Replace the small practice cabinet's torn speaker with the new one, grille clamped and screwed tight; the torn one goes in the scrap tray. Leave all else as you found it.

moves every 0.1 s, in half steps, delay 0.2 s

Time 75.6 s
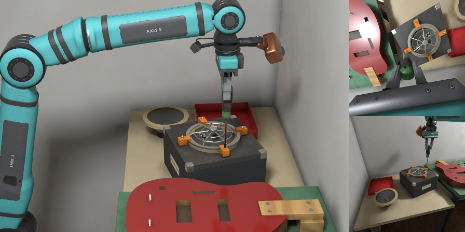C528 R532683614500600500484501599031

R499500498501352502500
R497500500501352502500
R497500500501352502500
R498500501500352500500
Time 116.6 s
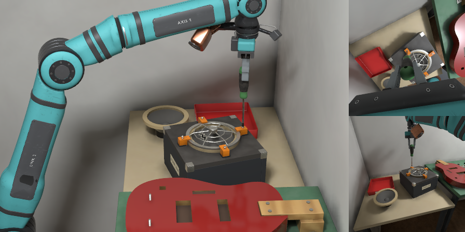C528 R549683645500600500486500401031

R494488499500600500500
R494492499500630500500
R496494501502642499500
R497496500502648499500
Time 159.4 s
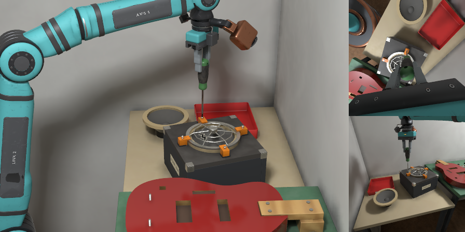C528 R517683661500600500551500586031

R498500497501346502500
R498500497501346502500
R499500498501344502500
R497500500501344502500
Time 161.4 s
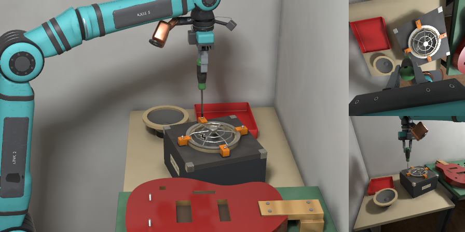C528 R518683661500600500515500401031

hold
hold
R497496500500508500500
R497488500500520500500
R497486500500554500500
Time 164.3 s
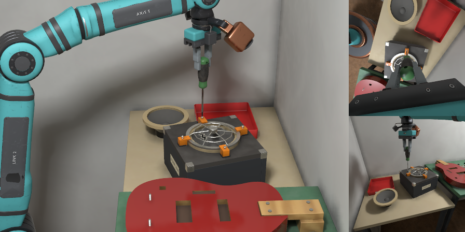C528 R518681661500600501582500557031

R497510500500500500500
R497506500500434500500
R496500501500386500500
R496500501500360500500
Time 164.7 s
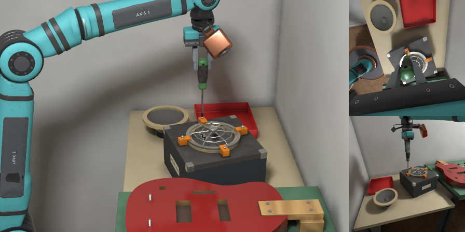C528 R518683661500600500599500513031

R497500500500350500500
R496500498500346500500
R496500498500346500500
R496500498500346500500
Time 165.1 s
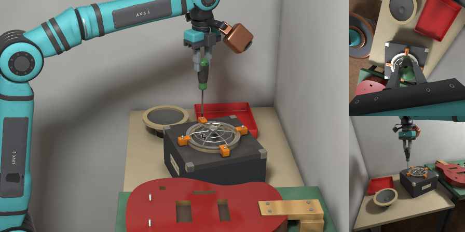C528 R517683661500600500570500571031

R496500498501346502500
R499500498501346502500
R499500498501346502500
R499500498501346502500
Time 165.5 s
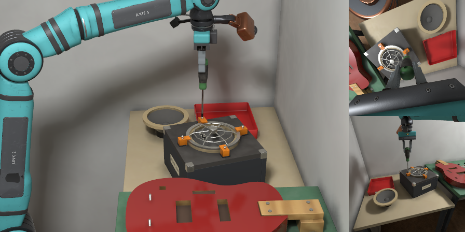C528 R517683661500600500495500600031

R499500498501346502500
R499500498501344502500
R499500498501344502500
R499500498501344502500
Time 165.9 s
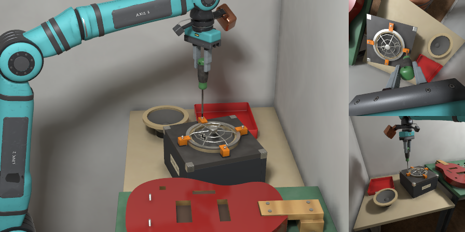C528 R517683660500600500423500564031

R500500500501346502500
R498500501501346502500
R498500501500346500500
R498500501500346500500
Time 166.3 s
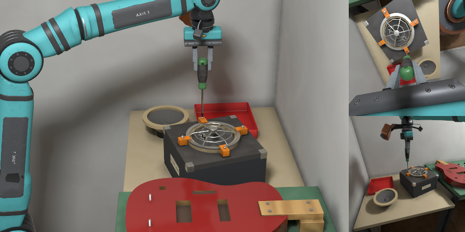C528 R518682660500600500401500485031

R498500501500346500500
R498500501500346503500
R498500501498346501500
R498500501498374501500
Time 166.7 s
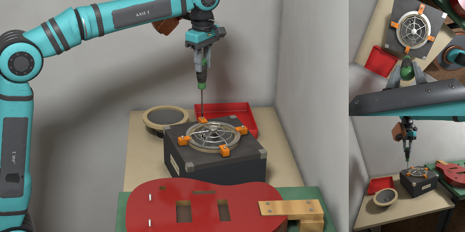C528 R518682660501600500444500417031

R497500502500418500500
hold
hold
hold
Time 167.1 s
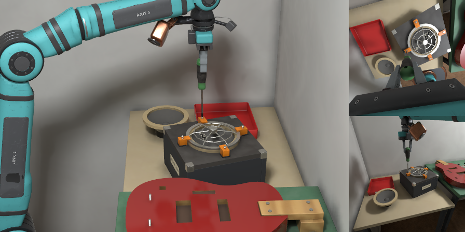C528 R518682660500600500511500401031

R497500500
hold
R497496500501506502500
R497490500501514502500
R497488500498544501500
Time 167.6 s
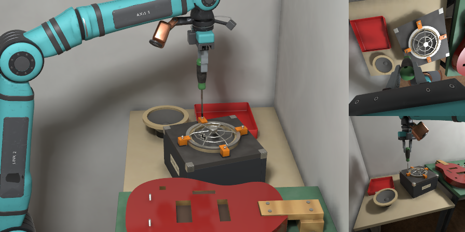C528 R518682661500600500517500401031

R497488500500582500500
R496492498500616500500
R496494498500634500500
R496496498500640500500
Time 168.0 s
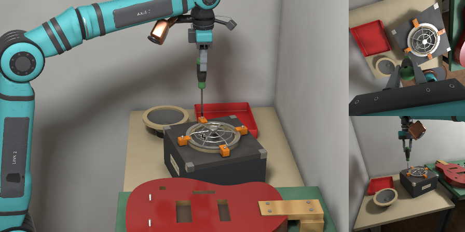C528 R518681661500600500498500400031

R497496500500642500500
R497498500500644500500
R496496501502644499500
R494496499502644499500
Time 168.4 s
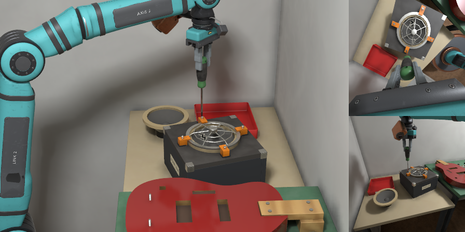C528 R518681660500600499431499428031

R494496499502644499500
R494498499500644500500
R497498500499644498500
R497498500499644498500
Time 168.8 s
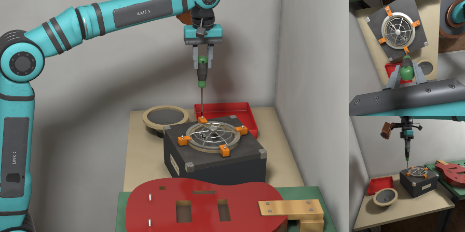C528 R517681660499600500400499497031

R496496501499646498500
R496496501500646500500
R497496502500644500500
R498502501500616500500
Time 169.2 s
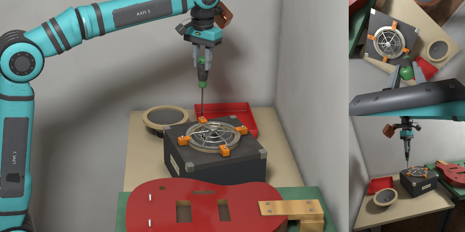C528 R517681660499600500427499569031

R498508501499574498500
R497510500499508498500
R497506500499442498500
R497502500500392500500
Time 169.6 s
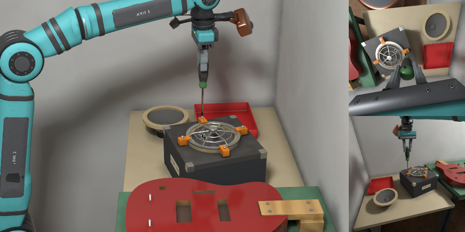C528 R517682660500600501485499599031

R497500500500366500500
R499500498500356500500
R499500498501352502500
R499500498501350502500
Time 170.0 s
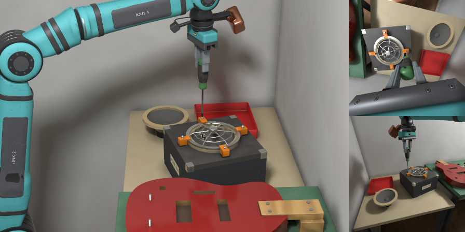C528 R517682660500600500447500585031

R500500500500350503500
R500500500498350501500
R500500500498350501500
R500500500501350502500
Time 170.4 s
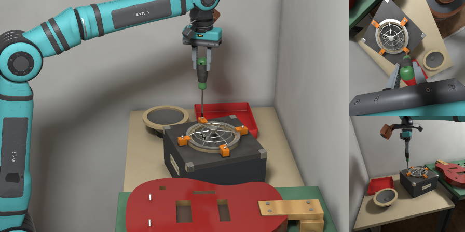C528 R517682660500600500402500521031

R500500500501350502500
R498500501500350503500
R498500501498350501500
R498500501498350501500
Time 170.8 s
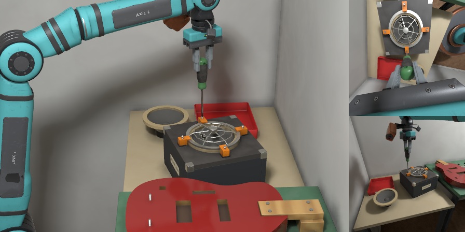C528 R518682660500600500417500444031

R498500501500350500500
R498500501498378501500
R498500501498420501500
hold
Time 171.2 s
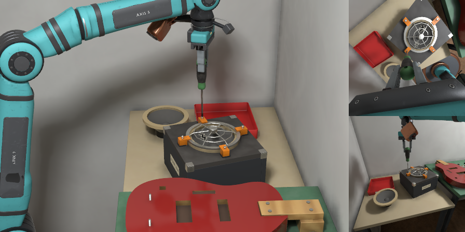C528 R518682660500600500483500402031

hold
hold
R497500500500498500500
hold
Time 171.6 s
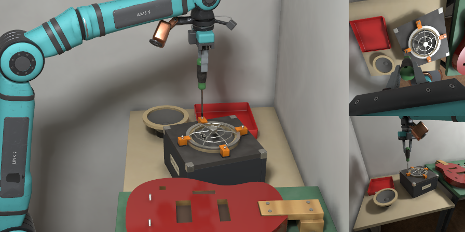C528 R518682661500600500517500401031

R497498500
R497496500
R496492501500502500500
R491486501501504502500
R475490503506518501500
R453502507511536502500
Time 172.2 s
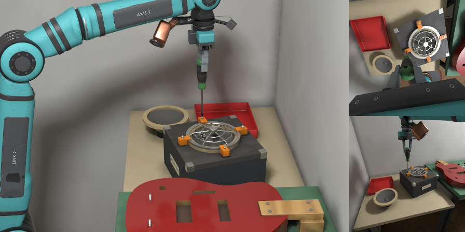C528 R518682661500600500517500401031

R425524512517562503500
R398546516522588506500
R378564521527606513500
R368578526530616518500
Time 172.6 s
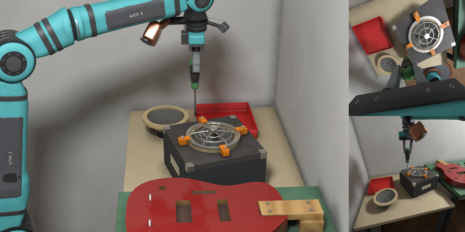C528 R511684662500600506495506400031

R365588528532620524500
R369596530531620529500
R376604530532618534500
R384610531531614539500
